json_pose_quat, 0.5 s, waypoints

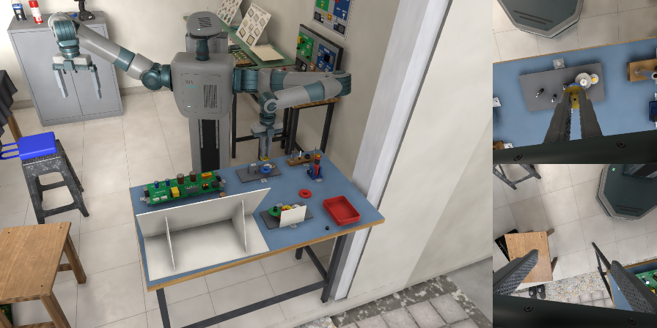R 405 -446 343, 0 0 -100, 0 100 0, 128. L 409 318 95, 0 1 -100, -39 92 1, 13. Base. Camera 1703 266 1013, -80 -2 -60, -5 100 3
{"right": {"position": [0.405, -0.446, 0.343], "rotation": [0.001, 0.000, -1.000, 0.000], "gripper": 0.128}, "left": {"position": [0.409, 0.318, 0.095], "rotation": [0.001, 0.199, -0.980, -0.007], "gripper": 0.013}, "base": [0.000, 0.000, 0.000]}

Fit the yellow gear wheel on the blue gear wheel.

{"right": {"rotation": [0.001, 0.000, -1.000, -0.001]}, "left": {"position": [0.413, 0.296, 0.059], "rotation": [0.000, 0.205, -0.979, -0.001], "gripper": 0.000}}
